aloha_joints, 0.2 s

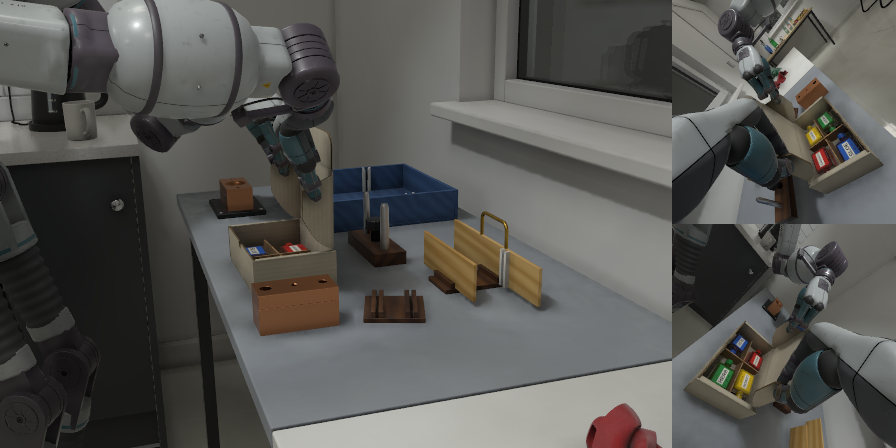R joints 66 58 -68 95 118 -61 -94, 630 -222 175, 21 25 -94, -32 93 17, 0, tips 24 45 153, 25 64 154, 9 56 78. L joints 33 28 -40 123 35 -68 -14, 557 -30 168, 31 -4 -95, -41 89 -17, 0, tips 24 -48 152, 25 -68 154, 9 -56 79. Torso joints 551. Base. Camera 747 -1378 440, -7 96 -27, 100 6 -3
[0.578, 0.485, -0.707, 2.141, 0.605, -1.181, -0.244, 0.00, 0.024, -0.048, 0.152, 0.025, -0.068, 0.154, 0.009, -0.056, 0.079, 1.153, 1.007, -1.183, 1.652, 2.063, -1.070, -1.644, 0.00, 0.024, 0.045, 0.153, 0.025, 0.064, 0.154, 0.009, 0.056, 0.078, 0.551, 0.000, 0.000, 0.000]

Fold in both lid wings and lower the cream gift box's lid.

[0.558, 0.426, -0.723, 2.162, 0.415, -1.259, -0.126, 0.00, 0.024, -0.055, 0.150, 0.025, -0.064, 0.152, 0.009, -0.056, 0.079, 1.136, 1.047, -1.192, 1.739, 1.984, -0.932, -1.511, 0.00, 0.024, 0.053, 0.150, 0.026, 0.059, 0.152, 0.009, 0.055, 0.079, 0.551, 0.000, 0.000, 0.000]
